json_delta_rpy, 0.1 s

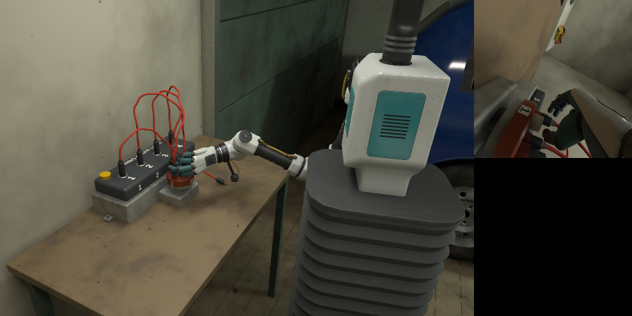R 575 -129 964, 98 -4 -20, 5 100 8, 32, tips 15 23 124, 24 70 126, 7 70 126, -10 40 66, -22 39 59. Base. Camera 183 881 1567, 16 -87 -47, -98 -20 3

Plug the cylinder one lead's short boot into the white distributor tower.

{"arm": {"position": {"x": -7.7, "y": -0.6, "z": 1.6}, "grip": 0.32}}
